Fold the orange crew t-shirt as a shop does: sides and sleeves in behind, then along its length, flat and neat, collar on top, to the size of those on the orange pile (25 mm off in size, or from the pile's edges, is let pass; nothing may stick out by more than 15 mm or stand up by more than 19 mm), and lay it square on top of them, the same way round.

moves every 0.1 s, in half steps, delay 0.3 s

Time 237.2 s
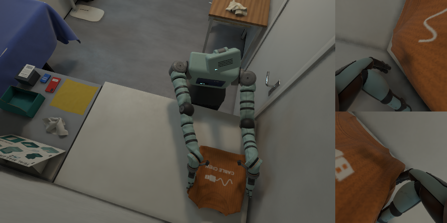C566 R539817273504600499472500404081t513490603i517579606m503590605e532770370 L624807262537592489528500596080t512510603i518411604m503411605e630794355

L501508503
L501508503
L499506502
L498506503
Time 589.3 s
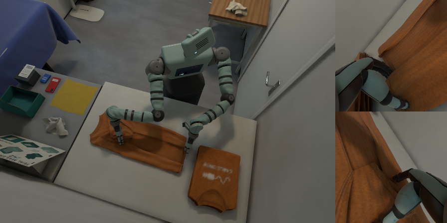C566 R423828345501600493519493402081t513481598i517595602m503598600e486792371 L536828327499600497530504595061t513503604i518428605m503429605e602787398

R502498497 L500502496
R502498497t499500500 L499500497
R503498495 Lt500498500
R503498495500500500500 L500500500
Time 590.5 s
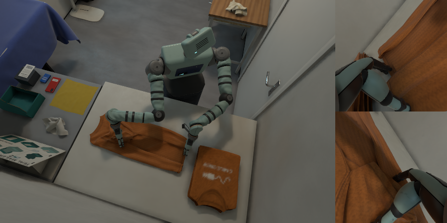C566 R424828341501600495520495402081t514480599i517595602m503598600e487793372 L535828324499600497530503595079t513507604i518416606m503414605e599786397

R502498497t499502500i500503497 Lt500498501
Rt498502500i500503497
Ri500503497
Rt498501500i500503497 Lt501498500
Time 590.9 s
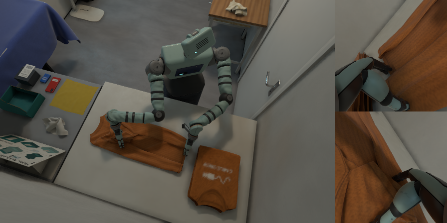C566 R424829340501600496520496402081t516480598i518594602m503598600e487794372 L535828324499600497530503595076t513504603i518416606m503414605e599786397

Ri500503497
Rt498501500i500503497 Lt501498500
Ri500503497 L502500504t501500500i500497499m500499500
Ri500503497 L503500506t500506499i500492497m500493499
Rt499500500i500503497 L504500509t500511496i500487493m500488495
Rt500500501i500503497 L505500512t501514493i500483491m500486493
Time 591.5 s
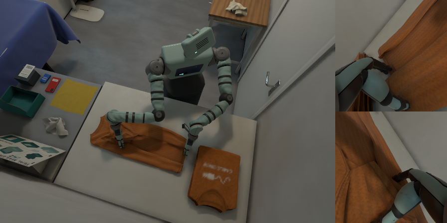C566 R424829339501600496519496402081t514481598i517594602m503598600e487794372 L535828324499600497530503595076t513503604i518416606m503414605e599786397

Ri500503497 L505500512t499510493i500489493
R501498503t501500500i501503497 L505498512t498505495
Rt501500500i501503497 L505500512t499505498
Ri501503497 L505500512t503505499
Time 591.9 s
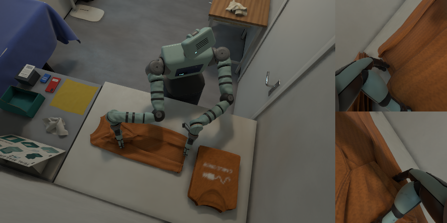C566 R424829339501600496519496402081t514481599i517594602m503598600e487794372 L536828326499600497530503595080t514515599i518402599m503402600e601787398

Ri500503497 L504500509t504505499
Rt500500501i500503497 L501502505t502504499
Rt499500500i500503497 L500502504
Ri500503497 L501500503
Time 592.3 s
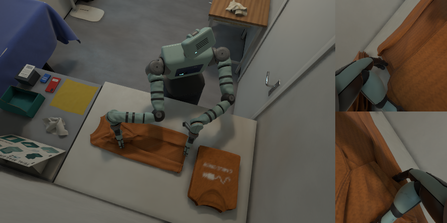C566 R424829339501600496520496402081t515481599i518594602m503598600e487794372 L537829328499600497530504595080t512520597i518399597m503399598e603788398

Ri500503497 L501500503
Rt499501500i500503497
Rt498501500i500503497
Ri500503497
Ri500503497
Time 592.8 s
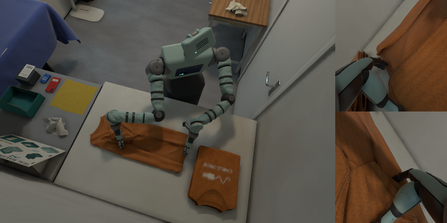C566 R424829339501600496519496402081t514481598i517594602m503598600e487794372 L537830328499600497530503595080t513523596i518399597m503398598e603788399

R501492503i501503497 L501494503
R501478503i501503497 L501478503t500499500
R501464503497500501500t498500500i500503497 L501464503
R501456503t499500500i500503497 L502458504
R505456499497500501500t500499500i500503497 L504460505
R519458488t501500500i500503497 L506468506501504498500
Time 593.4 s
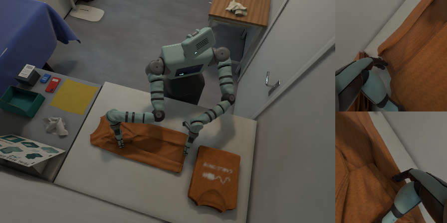C566 R424826339501600496519496402081t513481598i518594602m503598600e487793371 L537827328499600497530503595080t513523596i518399597m503398598e603787398

R530462480496500500500i500503497 L507478508501508498500
R535462476494500499500i500503497 L508482509500508500500
R535462476i500503497 L508482509500508500500
R535462476497500498500i501503497 L508482509500510500500
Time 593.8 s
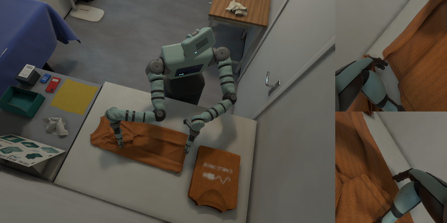C566 R427817337501600494519494402081t513481598i517594602m503598600e489787369 L537820329499600497532503595080t512522596i518399597m503398598e604784397

R536466474i501503497 L507484508502510501500
R546474469497502501500i501503497 L507488508503508499500
R552480461497504501500i500503497 L507492508501508498500
R556482458498504499500i500503497 L508494507500510500500
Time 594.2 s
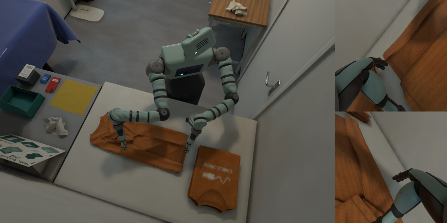C566 R434810331502600491519491402081t513481598i517594602m503598600e495782369 L539817330499600497539503592080t512522596i518399597m503398598e607783398

R556482458i500503497 L505494507500510500500
R555482460498502499500i500503497 L505494507500508500500
R553482459498504499500i500503497 L505492507500508500500
R553482459500504500500i500503497 L507492508502510501500
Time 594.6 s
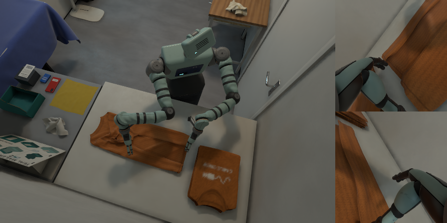C566 R446806322501600490517490402081t513481598i518594602m503598600e503783371 L540816331500600498545502589080t512522596i518399597m503398598e609782398

R555482460499504502500i500503497 L507494508502510501500
R555482460497504501500i500503497 L508494507500508500500
R553482459498504499500i500503497 L505494507500508500500
R553482459i500503497 L505494507501510498500
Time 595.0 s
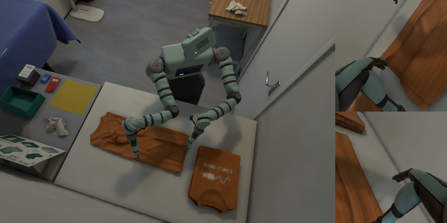C566 R456803314501600490514490401081t513481598i517594602m503598600e509784374 L541815333499600499550501586080t512522596i518399597m503398598e611782398

R553482459498504499500i501503497 L505494507501510498500
R555482460i501503497 L505492507500510500500
R549484466499502502500i501503497 L505494507500508500500
R526488483i500503497 L503496506
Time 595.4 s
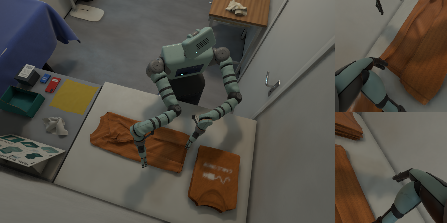C566 R469800302501600490511490401081t513481598i517594602m503598600e513784376 L542814334500600499557500582080t512522596i518399597m503398598e613782399

R506494497i500503497 L502496504
R499496502498500499500i500503497
Ri500503497
Ri500503497
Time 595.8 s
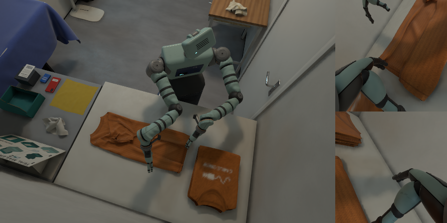C566 R477797296500600490510490401081t513481598i518594602m503598600e515783376 L543814335500600499561500579080t512522596i518399597m503398598e614782399

R500488500496502500500i500503497
R499466490491504499500i500503497e487504495
R498442480484506500500i500503497e474508490
R499424474478508499500i500503497e466510487
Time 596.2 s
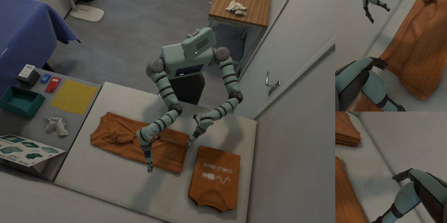C566 R477797296500599489509489401081t513481598i517594602m503598600e515783376 L543814334500600499561500579080t512522596i518399597m503398598e614782399

R510408471473508498500i500503497e460512486
R526400471471504497500i501503497e452516484
R545404473471500497500i501503497e444518484
R566422478476496498500i501503497e441520487
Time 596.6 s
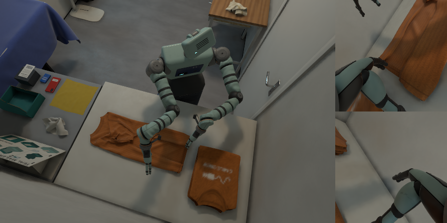C566 R477786291500598479505479402081t513481598i517595602m503598600e510784374 L543814334500600499561500579080t512522596i518399597m503398598e614782399

R584450486483492497500i500503497e438522492
R599488492492488498500i500503497e434524494
R602530499502486497500i500503497e435524497
R595570506513488498500i500503497e437524501
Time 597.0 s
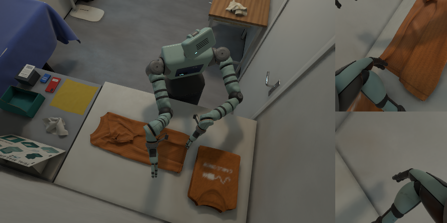C566 R488765284500591459504459409081t513481598i518595602m503598600e500787371 L543814334500600499561500579080t512522596i518399597m503398598e614782399

R580598514522490499500i500503497e439520502
R559618518526494499500i500503497e444518505
R538622522528500500500i500503497e450516506
R520612525525502501500i500503497e459512507
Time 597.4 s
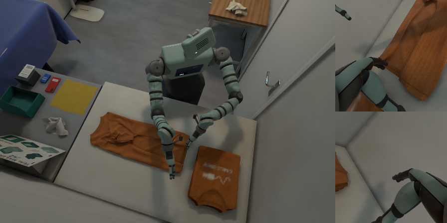C566 R510775283503593464511464407081t513481598i518595602m503598600e486792371 L543814334500600499561500579080t512522596i518399597m503398598e614782399

R508594526522502501500i500503497e469508505
R502566520516504500500i500503497e479502504
R499534513509502501500i501503497e490500501
Ri501503497
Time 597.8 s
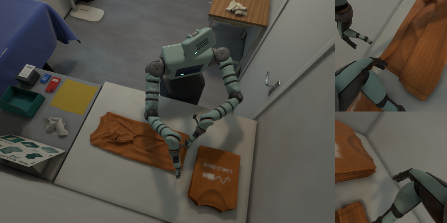C566 R517802288502598482511482402081t513481598i517595602m503598600e476796372 L543814334500600499561500579080t512522596i518399597m503398598e614782399

Ri501503497
Ri500503497
Ri500503497
R501496503i500503497
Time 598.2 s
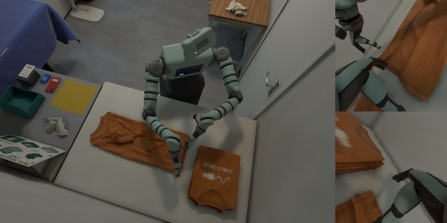C566 R517809290501599488509488401081t513481598i518595602m503598600e472797373 L543814334500600499561500579080t512522596i518399597m503398598e614782399

Ri500503497
Ri500503497
R502496504i500503497
Ri500503497
Ri500503497
Ri500503497
Ri500503497
R494492503i501503497
R475484504497502498500i501503497e475492499
R448472510493502496500i501503497e438484504
R427466523493500496500i500503497e407474509
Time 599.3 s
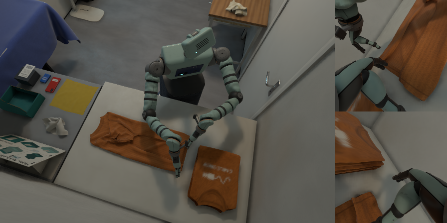C566 R517809290501599488510488401081t513481598i517595602m503598600e472797373 L543814334500600500561500579080t512522596i518399597m503398598e614782399

R416466537497498498500i500503497e391464521
R420474551500496500500i500503497e391454530
R432484558505496503500i500503497e402450534
R450494554508498502500i500503497e428458528
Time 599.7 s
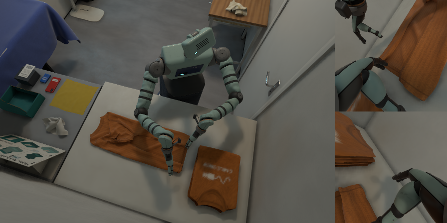C566 R505803293503599483508483402081t513481598i518595602m503598600e459794375 L543814334500600500561500579080t512522596i518399597m503398598e614782399

R472498537508498502500i500503497e460474518
R490498517i500503497e487488506
R499498506i500503497
Ri500503497
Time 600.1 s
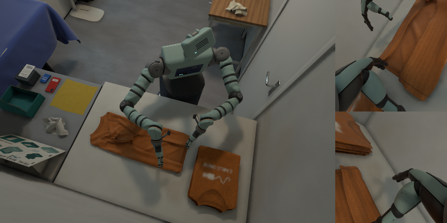C566 R491801304502599485511485402081t513481598i517595602m503598600e437784382 L543814335500600499561500579080t512522596i518399597m503398598e614782399

Ri500503497
R497496505t500502501i500498501m500498501
R470496520t500507504i501487503m500492504
R440498537t500511505i501483503m500488505
R426500545500498500500t500510505i500488502m500489504
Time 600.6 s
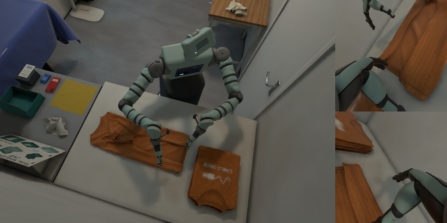C566 R490801305502599487511487401081t513481598i517595602m503598600e435782383 L543814334500600500561500579080t512522596i518399597m503398598e614782399

R425500547t500509503i500493500m500490502
R425500547500498500500t500508501i500491500m500489500
R423500546t500509501i500488500m500488500
R423500546500500500500t500511500i500488500m500488500e450460575
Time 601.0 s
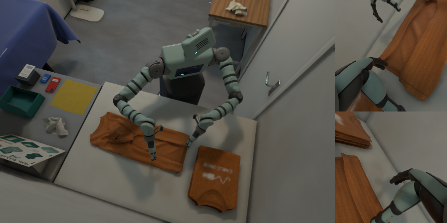C566 R481801310502599487512487402081t513488602i518580605m503590604e424779392 L543814334500600500561500579080t512522596i518399597m503398598e614782399

R422500547t500509499i500488500m500488500e460460574
R425500547500498500500t500509499i500488500m500488500e467474573
R425500547t500510500i500488500m500488500e474508570 Le498496499
R422502547t500512500i500488500m500488500e477544568
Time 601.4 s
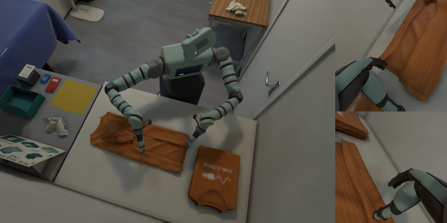C566 R464802320502599486513486402061t513499605i518569605m503576605e412771408 L543814334500600499561500579080t512522596i518399597m503398598e614782399

R421502545499500502500t500512500i500495500m500488500e485552563
R426502545t500511500i500495500m500489500
R428510549t500511500m500495500
R431510548t500509500i500499500m500498500
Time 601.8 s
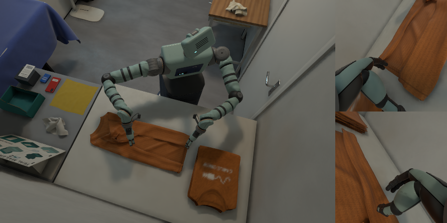C566 R446803331503599485514485402031t513513605i518553606m503560605e405773425 L543814335500600500561500580080t512522596i518399597m503398598e614782399

R432512546t500504499i500496499m500497499
R432512546t500501500i500499500m500498500
R432512546t500501500i500499500m500499500
R432512546t501509498i499495498m500498499
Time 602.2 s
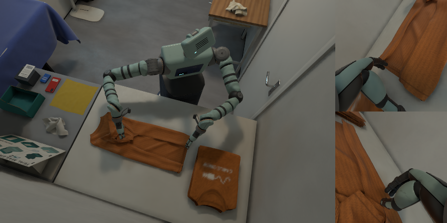C566 R430805341502599485514484402012t513525605i518549606m503551605e404782439 L543814335500600499561500579080t512522596i518399597m503398598e614782399

R436510544t500501500i500501500m500499500
R458506529t500503500i500499500m500499500
Rt499499501i500504501m500501501
Rm500501500
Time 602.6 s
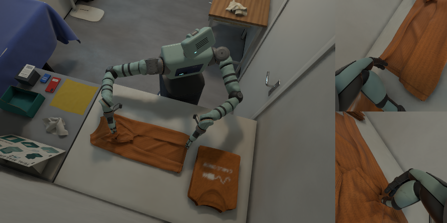C566 R414808351502599485514484402007t513529604i518547605m503549605e405788451 L543814334500600500561500579080t512522596i518399597m503398598e614782399

Ri500502500
hold
hold
R503498499502488501500t500495500i500505500m500505500
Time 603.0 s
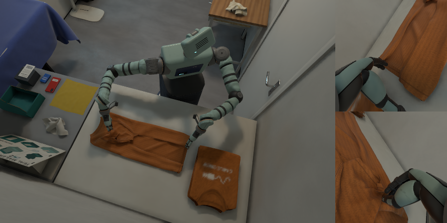C566 R409810354502599485514485402005t513530604i517548605m503548605e405789454 L543814334500600500561500579080t512522596i518399597m503398598e614782399

R506500494503476502500t500489500i500511500m500510500
R508500491503472502500t500484500i500515500m500515500
R508500491503472502500t500482500i500518500m500518500
R505500491502474504500e500502468
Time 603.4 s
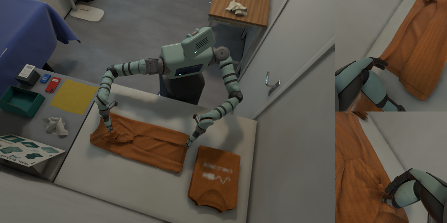C566 R409810353502599486520486403010t513528605i518551605m503551605e405789453 L543814335500600499561500579080t512522596i518399597m503398598e614782399

R507500492502474504500t500492500
R507502492503472502500
R507500492503472502500
R507500492502474504500
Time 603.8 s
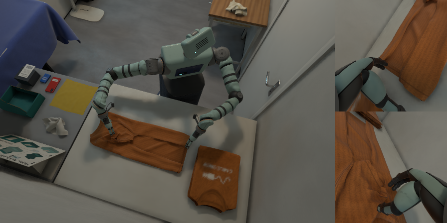C566 R410811351503599489540489409046t513510605i518569605m503569605e405788447 L543814335500600500561500579080t512522596i518399597m503398598e614782399

R507502492502474504500
R508500491503474502500
R508500491503474502500
R507502492504472505500
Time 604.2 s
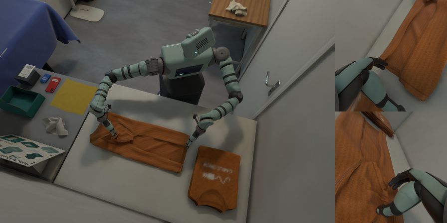C566 R411812349503600492557492418050t513508605i518571605m503571605e405787440 L543814334500600499561500579080t512522596i518399597m503398598e614782399

R507502492504472505500
R507500492503474502500
R507500492503474502500
R507502492503474502500
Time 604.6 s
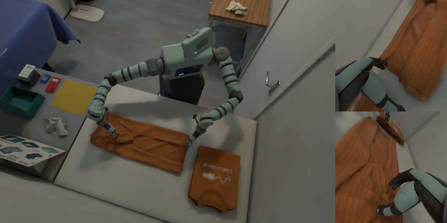C566 R413814346502600497575497434050t513508605i518571605m503571605e405784433 L543814334500600499561500579080t512522596i518399597m503398598e614782399

R507502492502476504500
R505512496501484503500
R503522502
R501526505
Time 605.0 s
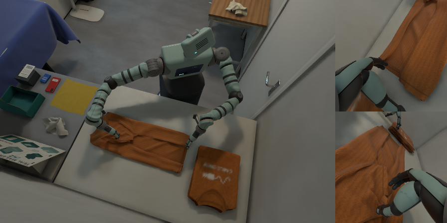C566 R414815344501600500587499450050t513508605i518571605m503571605e407782425 L543814334500600499561500579080t512522596i518399597m503398598e614782399

R501526503
R502526501
R502524504
R502514504
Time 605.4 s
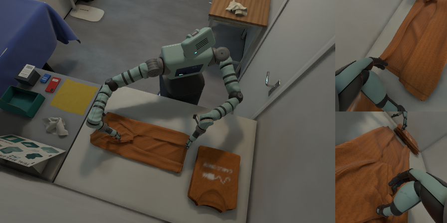C566 R414820344500600500589500454050t513508605i518571605m503571605e408784422 L543814335500600499561500579080t512522596i518399597m503398598e614782399

hold
hold
hold
hold
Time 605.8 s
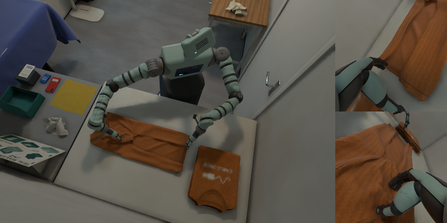C566 R414825344500600500589500454050t513508605i518571605m503571605e409787422 L543814334500600500561500579080t512522596i518399597m503398598e614782399

R501498503
hold
R501498503
R502498504
R502498504
R501498503
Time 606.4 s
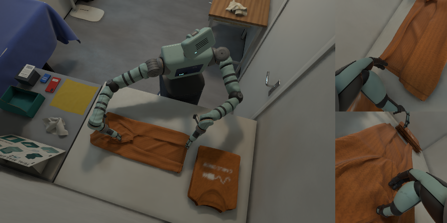C566 R414825344500600500589500454050t513508605i518571605m503571605e409787422 L543814334500600500561500579080t512522596i518399597m503398598e614782399

R501498503
hold
R501498503
hold
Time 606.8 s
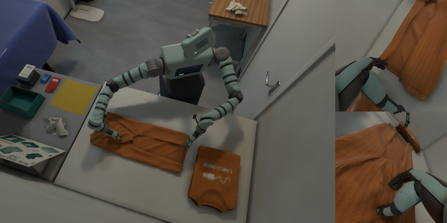C566 R414826344500600500589500454050t513508605i518571605m503571605e409787422 L543814334500600499561500579080t512522596i518399597m503398598e614782399

R502498504
R502498504
hold
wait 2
R503498502t500494500i500506500m500505500
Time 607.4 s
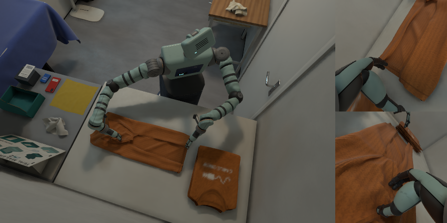C566 R414826344500600500589500454050t512508605i518571605m503571605e409788422 L543814334500600500561500579080t512522596i518399597m503398598e614782399

R507498500t500489500i500511500m500511500
R508498498t500482498i500516499m500516500
R510498499t501480496i500513499m500519499
R510498499t501483495i500509498m500517498
R510498499t501488495i500504499m500512498
R510498499
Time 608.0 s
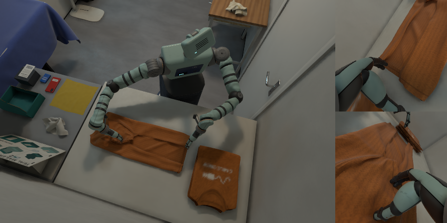C566 R415827343500600500589500454075t513495604i518584605m503583605e409788422 L543814335500600499561500579080t512522596i518399597m503398598e614782399

R510498499t500502501m500501500
R510498499t499511504i500497501m500493501
R510498499t500520506i500492502m500489502
R507500500t500524505i500488503m500488502
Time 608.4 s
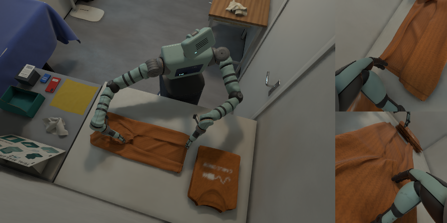C566 R417827342500600500589500454081t514481600i518590604m503597604e409788421 L543814334500600500561500579080t512522596i518399597m503398598e614782399

Rt500518504
Rt500507502i500496502m500496501
Rt500499500i500501500
Rt500499500i500499500m500496500
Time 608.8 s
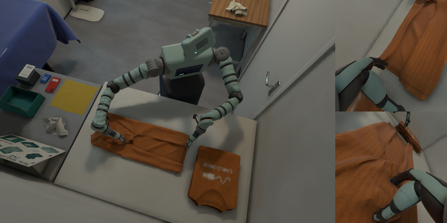C566 R419827341500600500589500454077t513497605i518584605m503588605e410789421 L543814335500600499561500579080t512522596i518399597m503398598e614782399

Rt500498500i500500499m500497500
Rt500497500i500501500
Rt500496499m500499500
Ri500501500
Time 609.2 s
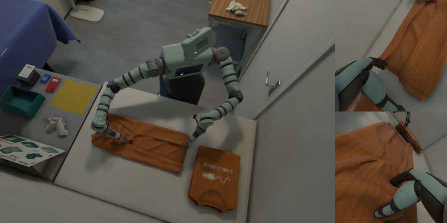C566 R419827341500600500589500454068t513502606i518581606m503584606e410789421 L543814335500600499561500579080t512522596i518399597m503398598e614782399

Rt500497499i500501499
Rt500497499i500502499
hold
Ri500501500m500499500
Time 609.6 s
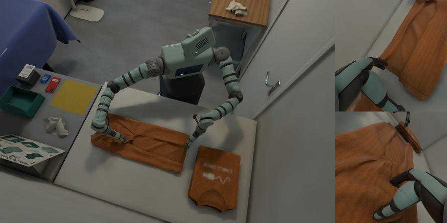C566 R419827341500600500589500454071t513499606i518581606m503584605e410789421 L543814335500600499561500579080t512522596i518399597m503398598e614782399

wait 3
Rt500496499i500504498m500502499
Rt499489496i500512495m500510496
Rt499483493i500517492m500516494
Rt501484492i500516492m500515494
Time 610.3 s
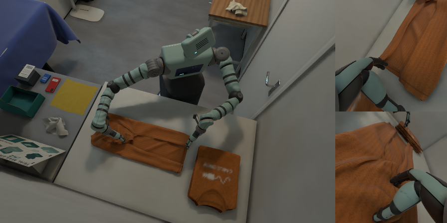C566 R419827341500600500589500454075t512496605i518582606m503584605e410789421 L543814335500600499561500579080t512522596i518399597m503398598e614782399

R501498503t500487492i500512493m500512494
Rt499492493i500506496m500506497
Rt500498498i500501499m500501499
Rt501502501i500498501m500498501
